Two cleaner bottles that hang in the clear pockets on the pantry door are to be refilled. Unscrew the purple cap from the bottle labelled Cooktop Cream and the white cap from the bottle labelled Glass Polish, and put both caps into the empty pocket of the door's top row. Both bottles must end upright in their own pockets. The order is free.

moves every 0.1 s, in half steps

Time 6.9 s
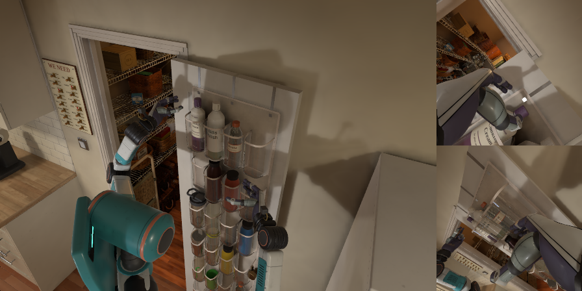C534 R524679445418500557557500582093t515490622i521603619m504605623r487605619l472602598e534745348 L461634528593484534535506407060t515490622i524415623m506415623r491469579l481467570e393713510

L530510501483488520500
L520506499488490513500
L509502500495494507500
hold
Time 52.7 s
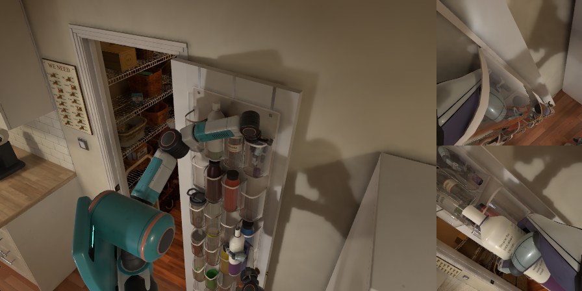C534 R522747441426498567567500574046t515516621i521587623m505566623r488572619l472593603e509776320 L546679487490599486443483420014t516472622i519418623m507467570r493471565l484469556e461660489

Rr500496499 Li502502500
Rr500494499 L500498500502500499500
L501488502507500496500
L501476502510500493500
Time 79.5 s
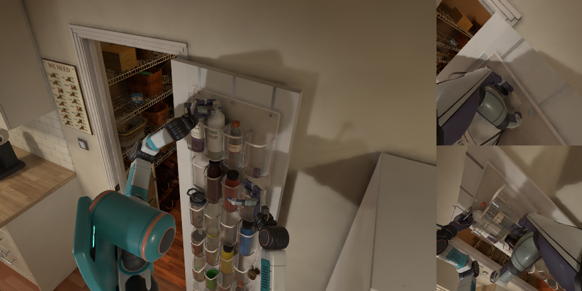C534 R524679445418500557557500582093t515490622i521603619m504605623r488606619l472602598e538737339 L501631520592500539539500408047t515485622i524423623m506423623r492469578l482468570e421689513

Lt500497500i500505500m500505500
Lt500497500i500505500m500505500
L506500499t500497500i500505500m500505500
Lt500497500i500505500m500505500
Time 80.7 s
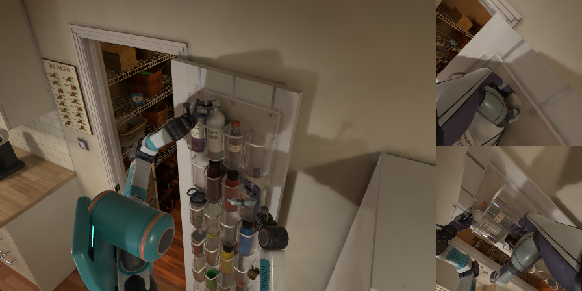C534 R524679445418500557557500582093t515490622i521603619m504605623r488606619l472602598e538737339 L501631520592500539539500408026t515477622i524436623m507435623r492469576l482468568e422689513

Lt502479493i498511497m499511496r500501496l502501496
Lt502479494i499512497r500501496l501500496
Lr500501496l501501496
Lr500501496l501501496
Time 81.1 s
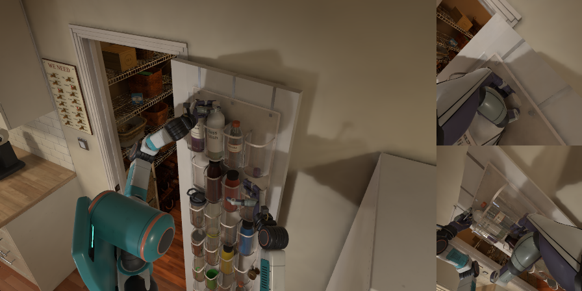C534 R524679445418500557557500582093t515490622i521603619m504605623r488606619l472602598e538737339 L501631520592500539539500408026t515476622i524436623m506436623r492471572l483469563e422689513

L499494498r500501496l501500496
L499476498r500501496l500500497
L499452498r500501496
L497428499r500500496l500500498e525458487
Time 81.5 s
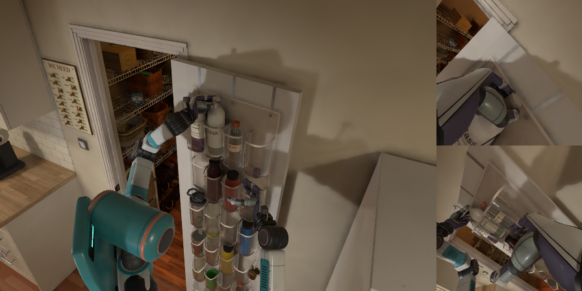C534 R524679445418500557557500582093t515490622i521603619m504605623r488606619l472602598e538737339 L501626520592500539539500408026t515477622i524436623m506436623r492472567l483470558e424686513

L498412496502500499500e529446481
L497400495e533440477
L496396497r500500497e537436470
R499500498 L496396497e534434465
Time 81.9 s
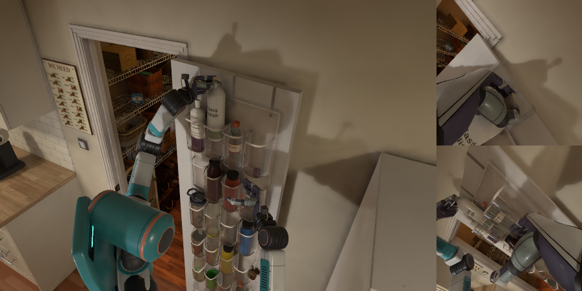C534 R524679445418500557557500582093t515490622i521603619m504605623r488606619l472602598e538737339 L501602519592500538538500408026t515477622i524436623m506436623r492472565l483469557e431673507

L498400496e530436461
L498412496e523444462
L496428497
L496438497
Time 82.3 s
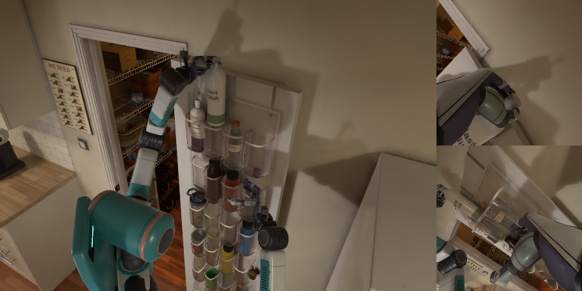C534 R524679445418500557557500582093t515490622i521603619m504605623r488606619l472602598e538737339 L501584519592500538538500408026t515477622i524436623m506436623r492472564l483469556e437660499

L496448496501500497500
L492466479502508499500
L486482458502516499500
L477492440501522497500
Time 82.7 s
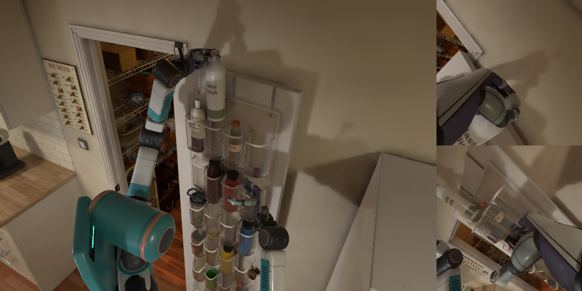C534 R524679445418500557557500582093t515490622i521603619m504605623r488606619l472602598e538737339 L499578512595499531531501405026t515477622i524436623m506436623r492472564l483469556e439655495

L474498430500526500500e481500503
L470500419500532500500e480498501
L471502411500536500500e486500503
L479514417500536500500e490506507
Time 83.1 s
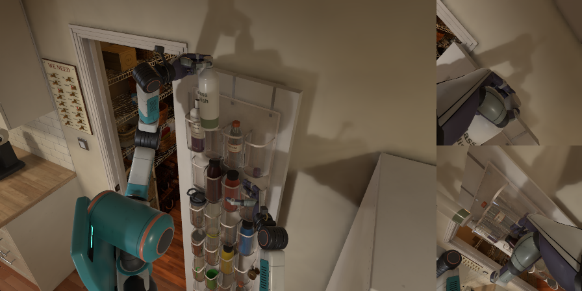C534 R523679445418500557557500582093t515490622i521603619m504605623r488606619l472602598e538737339 L494578495600499509509501400026t515477622i524436623m506436623r492472564l483469556e435655495

L485526425501536502500e492516515
L493542436501538502500e494530523
L498556447500538500500e494544532
L506574459498536501500e490560543
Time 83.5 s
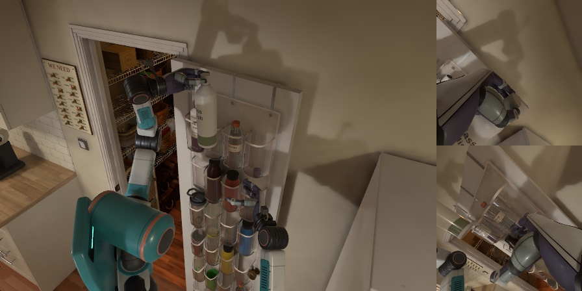C534 R524679445418500557557500582093t515490622i521603619m504605623r488606619l472602598e538737339 L492589478598499479479501402026t515477622i524436623m506436623r492472564l483469556e434661500

L513588467499538503500
L519596470501538502500
L521598474500538500500
L521600474500538500500
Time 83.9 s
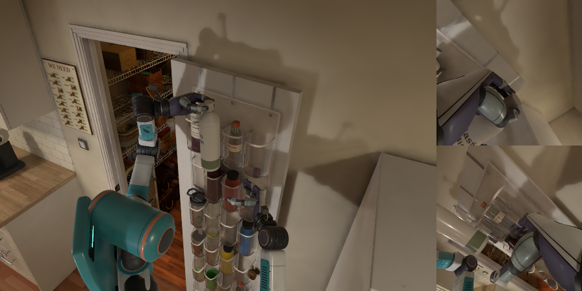C534 R524679445418500557557500582093t515490622i521603619m504605623r488606619l472602598e538737339 L496610471588499452452501412026t515477622i524436623m506436623r492472564l483469556e429679510

L521600474501536502500
L521600474499536503500
L521600474499538503500
L521600474500538500500
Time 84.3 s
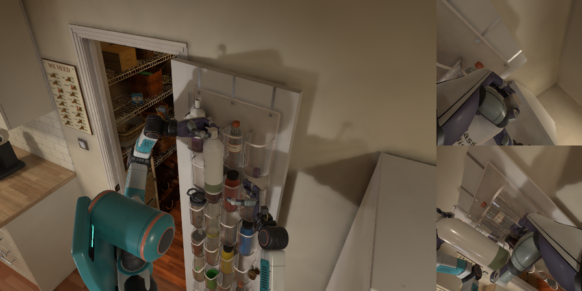C534 R524679445418500557557500582093t515490622i521603619m504605623r488606619l472602598e538737339 L500630465574500432432500426025t515477622i524436623m506436623r492472564l483469556e416697515

R496500502 L521598474500536500500
R478498513 L520588477501532502500
R458498528 L517574480501528502500
R442500540 L512556487500520500500
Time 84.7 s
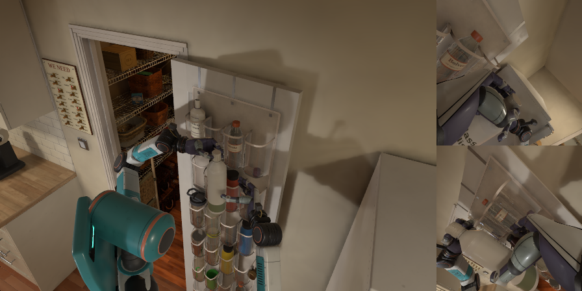C534 R518679449418500557557500582093t515490622i521603619m504605623r488606619l472602598e538736341 L504651459553500416416500447025t515477622i524436623m506436623r492472564l483469556e402705513

R429500547 L505538493499514498500
R427498546 L500520496
R436498543 L504506498
R453500535 L505500497501500502500
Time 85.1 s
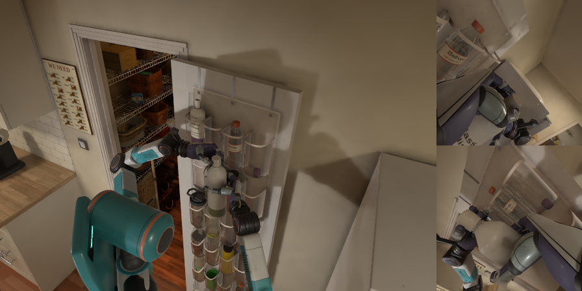C534 R503679459418500557557500582093t515490622i521603619m504605623r488606619l472602598e538733349 L504655458550500413413500450025t515477622i524436623m506436623r492472564l483469556e399706512

R463500525
R478498513
R490498503
L497498499
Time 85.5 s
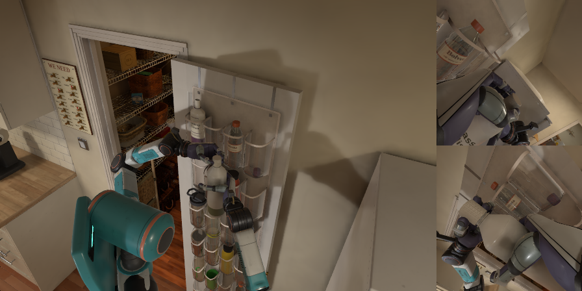C534 R499679462418500557557500582093t515490622i521603619m504605623r488606619l472602598e538732353 L504655458550500413413500450025t515477622i524436623m506436623r492472564l483469556e399706512

hold
hold
hold
Lt504478493
hold
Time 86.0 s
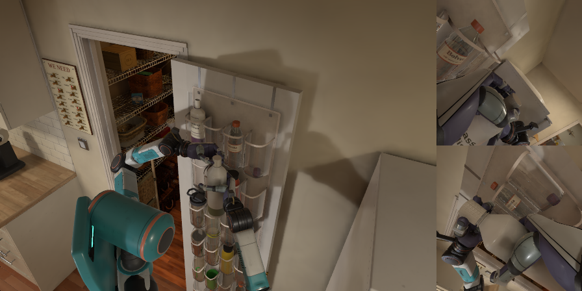C534 R499679462418500557557500582093t515490622i521603619m504605623r488606619l472602598e538732352 L505655458550500413413500450025t515477622i524436623m506436623r492472564l483469556e399706512

hold
hold
Rt500503500i500498501m500498500r500498500l500498501
Rt500506500i500496502m500495500r500495500l500496502
Rt500506500l500497502
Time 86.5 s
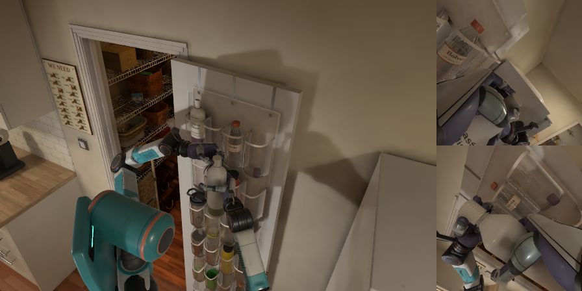C534 R499679462418500557557500582092t515494622i521601620m504602623r488602620l472599600e538732352 L505655458550500413413500450025t515477622i524436623m506436623r492472564l483469556e399706512

Rt500506500m500496500r500496500
Rt500506500i500497501m500496500r500496500
Rt499500500i500496501m500496500r500495500l500498501
R497498499i500496501m500496500r500496500l500497502
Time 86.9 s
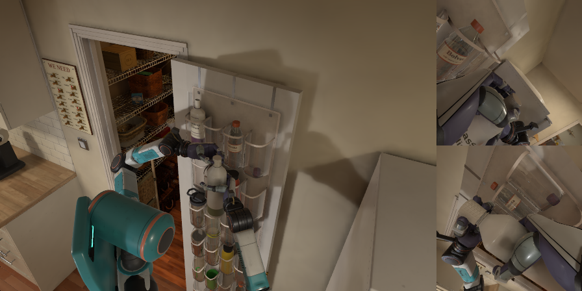C534 R499679462418500557557500582083t515498622i521597621m504597623r488597620l472598601e538732352 L505655458550500413413500450025t516477622i524436623m506436623r492472564l483469556e399706512

Ri500496501m500496500r500496500
Rt500499500m500496499r500496500l500501499
Rm500496499r500496500
Ri500502500m500495500r500496500
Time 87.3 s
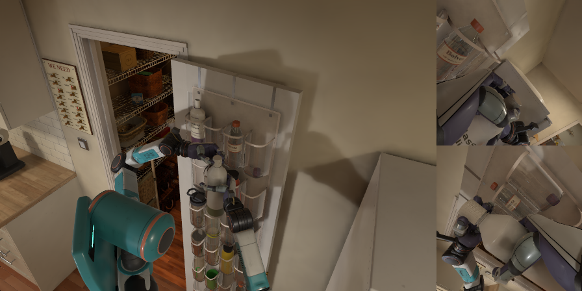C534 R499679462418500557557500582081t515497622i521594622m505592622r488592620l472598600e538732352 L505655458549500413413500451025t516477622i524436623m506436623r492472564l483469556e399706512

Rm499494500r500496500
Rm499495500r500496500
Rm500495500r500496500
Rm500495500r500496500
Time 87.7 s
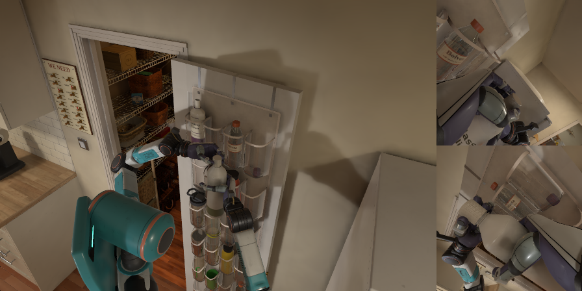C534 R499679462418500557557500582079t515497622i521596621m504585623r488587620l472598600e538732352 L505655458550500413413500450025t516477622i524436623m506436623r492472564l483469556e399706512

R497500499m500495500r500496500
Rm500495500r500496500
Rm500495500r500496500 Lt502478493i498511497m500509496
Rm500495500r500495500
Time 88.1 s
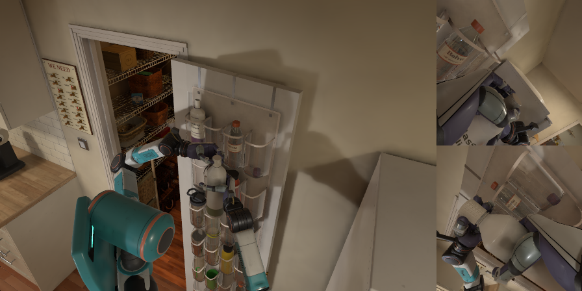C534 R499679462418500557557500582076t515497622i521596621m504579623r488582620l472598600e538732353 L505655458550500413413500450025t516477622i524436623m506436622r492472564l483469556e399706512

Rm500495500r500495500
Rm500496500r500495500
Rm500496500r500495500
Rm500496500r500495500
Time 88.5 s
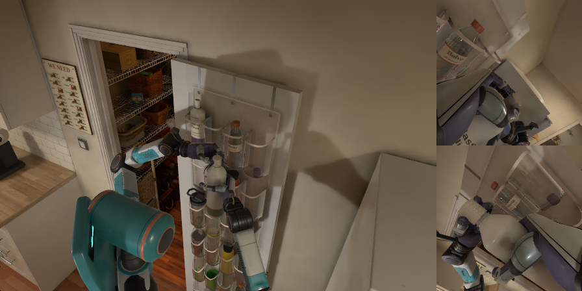C534 R499679462418500557557500582073t515497622i521596621m504573623r488576620l472598600e538732353 L504655458550500413413500450025t516477622i524436623m507436622r492472564l483469556e399706512

Rm500496500r500495500
Rm500496500r500499500
Rm500496500
Rm500496500
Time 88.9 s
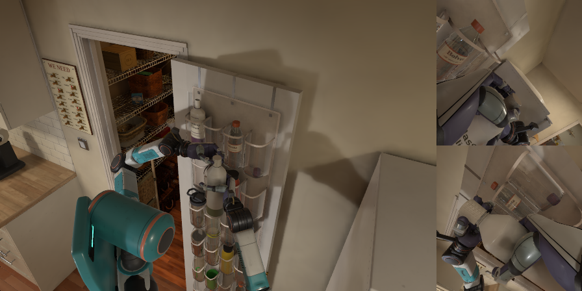C534 R499679462418500557557500582071t515497622i521596621m504569623r488575620l472598600e538732353 L505655458550500413413500450025t516477622i524436623m507436622r492472564l483469556e399706512

Rt500510501i500496501m500499500r500503500
Rt501527500i500487502m500495498l500499501
Rt502542495i500479502m500490496r500503500l500498501
Rt502537493i499479501m501486494
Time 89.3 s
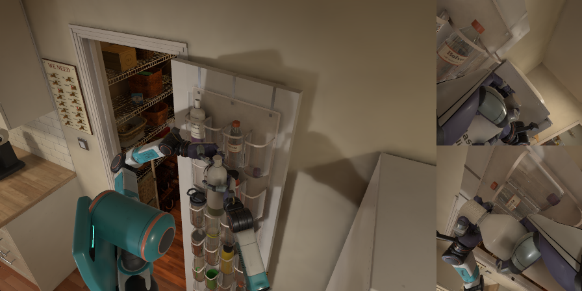C534 R499679462418500557557500582047t516515622i521586623m504569622r488578620l472597601e538732353 L505655458550500413413500450025t515477622i524436623m507436622r492472564l483469556e399706512

R496498497t502535491i499476500m501477493r500493499l500497501
Ri499479500m501477493r500493499
Rt501529493m501478492r500494499l500499500 L504500498500502500500
Ri500482499r500495499l500503499
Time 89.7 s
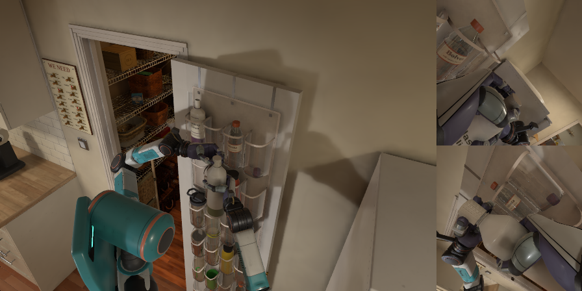C534 R499679462418500557557500582044t516515621i521584623m505564623r488572619l472595602e538732353 L505655458549500413413500451025t515477622i524437623m507436622r492472564l483469556e399706512

hold
Rt501533491l500503499
Rl500499500
hold
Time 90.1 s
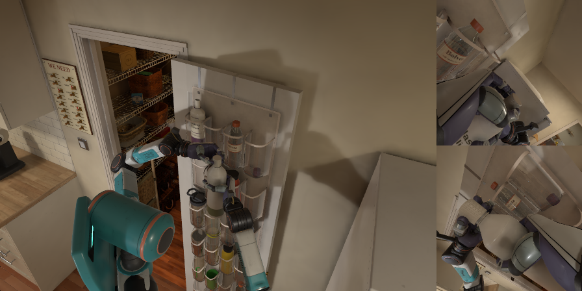C534 R499679462418500557557500582042t516516621i521580623m506565623r488571619l472597601e538732352 L505655458549500413413500451025t515477622i524437623m507436622r492472564l483469556e399706512

hold
Ri499485499l500503499 Lt502478493m499508498
hold
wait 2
Rm499479491l500498501
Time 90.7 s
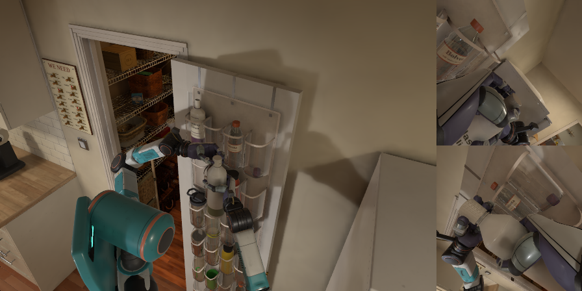C534 R499679462418500557557500582042t516516621i521580623m506565623r488571619l472600600e538732352 L505655458549500413413500451026t515477622i524436623m506436623r492472564l483469556e399706512

hold
hold
R495498498
hold
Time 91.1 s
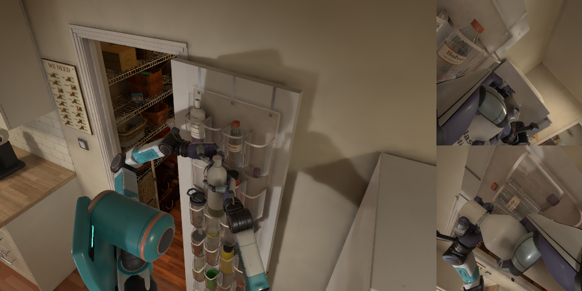C534 R499679462418500557557500582042t516516621i520580623m501565623r487571619l472597601e538732352 L505655458549500413413500451026t515477622i524436623m506436623r492472564l483469556e399706512

hold
hold
R496498500 Li498510498
Rt500532491 Lt501490497i499505499m500504498r500500499
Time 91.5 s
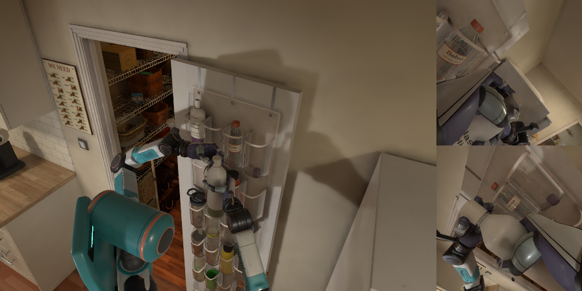C534 R499679461418500557557500582042t516516621i520580623m501565623r487571619l472597601e538732352 L504655458549500413413500451026t515477622i524436623m506436623r492472564l483469556e399706512

Lt500501500i501500500m500500499r500500501
Li501500500m500499500r499500500
Li500499500r500500499
Lt500500499i499499500m500499501r500500499
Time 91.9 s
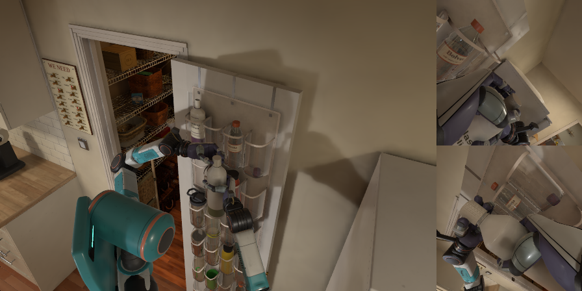C534 R499679462418500557557500582042t515516621i520580623m501565623r487571619l472597601e538732352 L505655458549500413413500451029t515479622i524435623m506435623r492472565l483469556e399706512

Lt500501500i500498500m500498500
Lt500505500i500494500m500494500r500500501l500500501
Lt500507500i500489500m500489500r500500504l500500502
Lt500508500i500487500m500487500r499498509l499499507
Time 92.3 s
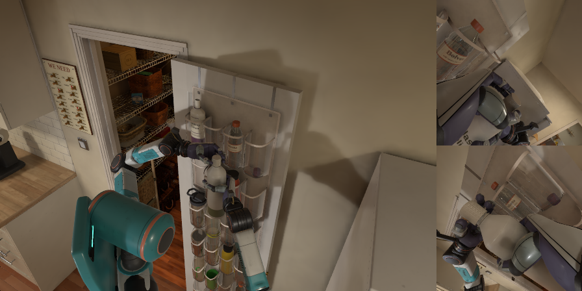C534 R499679462418500557557500582042t515516621i520580623m501565623r487571619l472597601e538732353 L505655458549500413413500451039t515483622i524429623m506428623r493472566l483470557e399706512

Lt500506500i500489500m500490500r499499506l500500508
Rt500531492r500498500 Lt500503500r499498508l499499510
Lt500499500r500499503l500500506
Lt500499500m500499500r500499503
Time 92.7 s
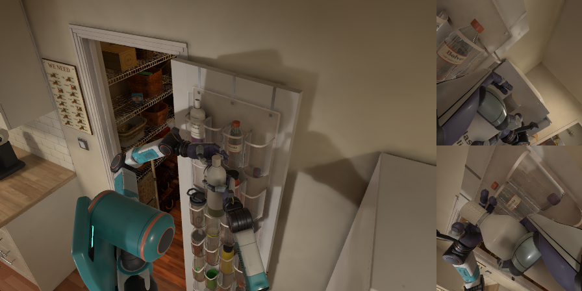C534 R499679462418500557557500582042t515516621i520580623m501565623r487571619l472597601e538732353 L504655458549500413413500451054t515488622i524418623m506419623r492470576l482469567e399706512

Lr500499502l500499502
R502506495500498500500 L501504497506504499500l500499502
R504516489500492500500 L504512494515510495500
R508530485500486500500 L511520490525518492500l500499502
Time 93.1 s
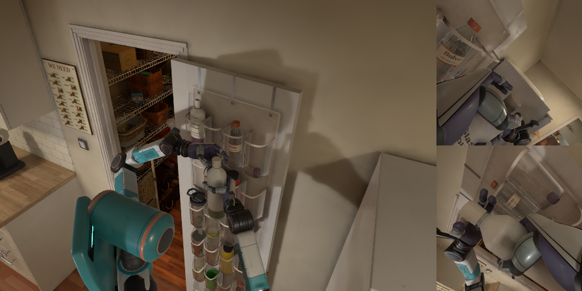C534 R499680461416500554554500584042t515516621i520580623m501565623r487571619l472597601e538734352 L505656457546504411411504454054t515487622i524418623m506418623r492469578l482468569e400706512

R512540479500482500500 L514526488532524493500
R513544478500480500500 L516528487536526491500
R513546476500480500500t499531492r501497500 L515528486539528489500
R508546476500480500500 L514528484541528488500
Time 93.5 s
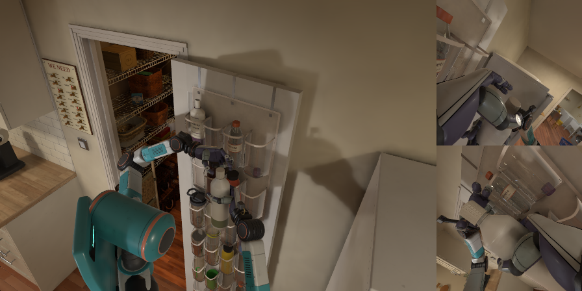C534 R502690456409499542542500591042t515516621i520580623m501565623r487571619l472597601e535744349 L508663454529526408405520476054t515487622i524418623m506418623r492469578l482468570e407705514

R507546474499478498500 L513528482539528489500
R512546474500478500500 L519530479539528489500e552486505
R517546476500480500500 L522532478539528489500e554486504
R514546475500480500500 L521532474539528489500
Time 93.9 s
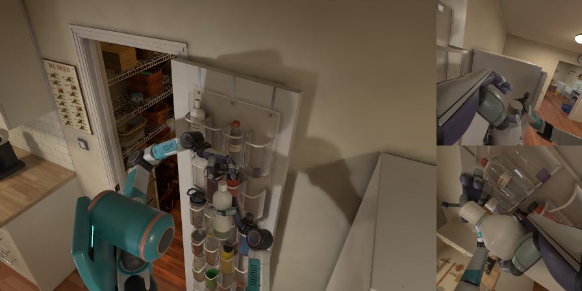C534 R504701450404499527527500596042t514516621i520580623m501565623r487571619l472597601e531752349 L511671450513551415405531504054t515487622i524418623m506418623r492469578l482468570e419703516

R512544474500478500500 L517534471539528489500
R510544475500478500500 L516534470539526489500
R510546475500478500500 L516538470539526489500
R510546475500478500500 L515542468539528489500
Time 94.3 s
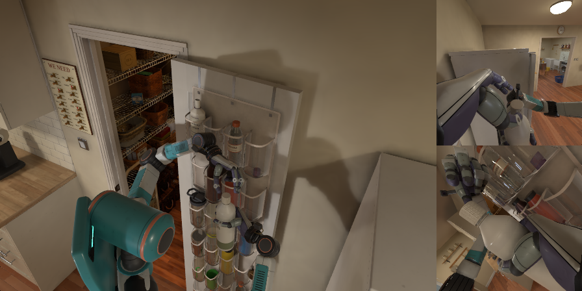C534 R507711443401499511511500599042t514516621i520580623m501565623r487571619l472597601e528757349 L515680445501574433411532534054t515487622i524418623m506418623r492469578l482468570e434701515

R513544476500480500500 L514544466539528489500
R513546476500480500500 L513548464539526489500
R512546474499478498500 L513550464539526489500
R512546474499478498500m504478490r500496500 L512552465538528490500
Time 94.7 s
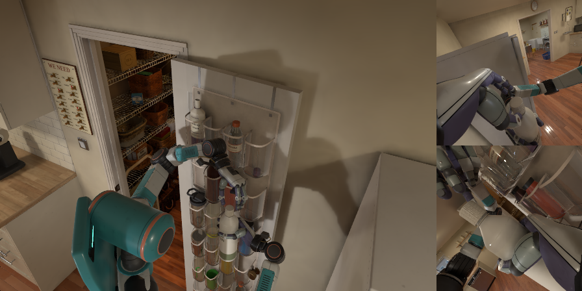C534 R510722437400499495495500600042t514516621i520580623m501565623r487571619l472597601e526760350 L518692438496591459424524560054t515487622i524418623m506418623r492469578l482468570e447699513

R513546476500480500500 L512556465538528490500
R513544476500480500500e500498504 L513558467539526489500e548486480
R513542476502480499500m499480491r500493499e503494505 L511558468538526490500e546484479
R510536479502482499500 L509550473532522493500
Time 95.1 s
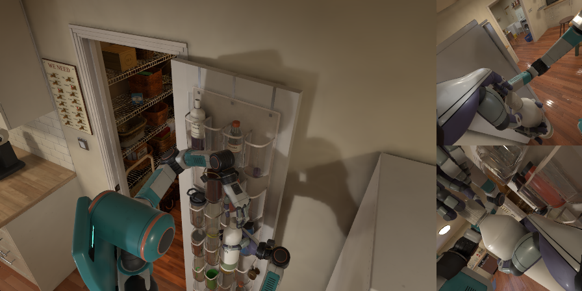C534 R513730432402498481481500598042t514516621i521579623m507565623r488572620l472597601e525760351 L521703433497599484438511578054t515487622i524418623m506418623r492469578l482468570e458697509

R505528484499486498500 L506538481524518495500
R504516491499492498500 L502522490513510496500
L500508496505504497500
hold
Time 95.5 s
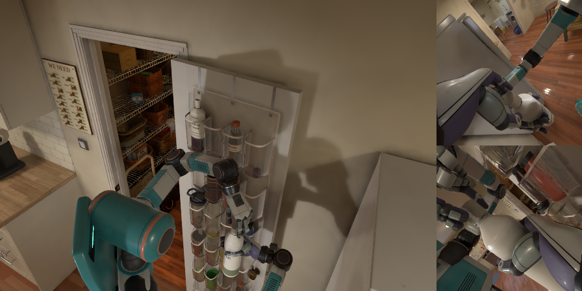C534 R514736429404499473473500596042t514516621i520580623m506565623r487572620l472597601e525760352 L522711430500600500448500585054t515487622i524418623m506418623r492469578l482468570e462696507

hold
hold
hold
Rt501531493r500494499
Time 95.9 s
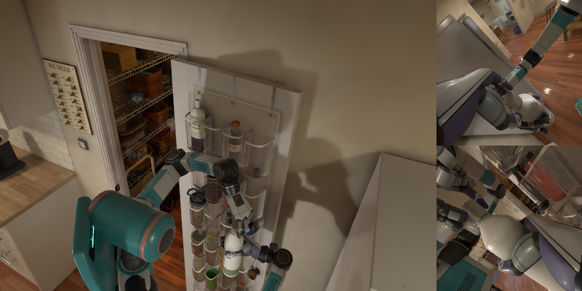C534 R515736429404499473473500596042t514516621i520580623m506565623r487572620l472597601e525760352 L523711430500600500448500585054t515487622i524418623m506418623r492469578l482468570e462696507

R498498501
hold
R500500500
hold
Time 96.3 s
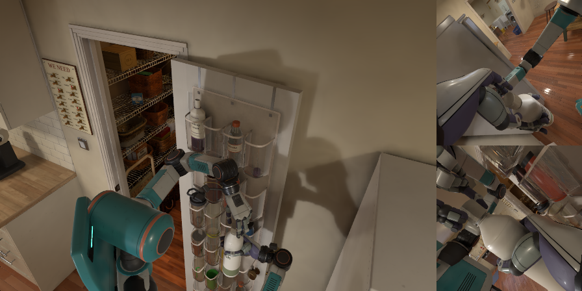C534 R514736429404499473473500596042t515515621i520580623m506565623r487571620l472597601e525760352 L522711430500600500448500585054t515487622i524418623m506418623r492469578l482468570e462696507

hold
L497502499t500498500m500502500
R497498499 L496504497t500494500i500504500m500506500
Lt500491500i500507500m500509500
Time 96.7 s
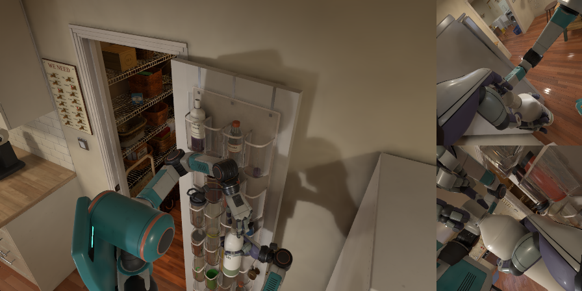C534 R514736429404499473473500596042t515515621i520580623m506565623r487571620l472597601e525760352 L522711430500600500447500585051t515485622i524419623m506420623r492469578l482468570e462696507

L499502498t500490500i500510500m500511500
Li500510500m500511500
Lt500496500i500508500m500506500
Lt500496500i500507500m500506500
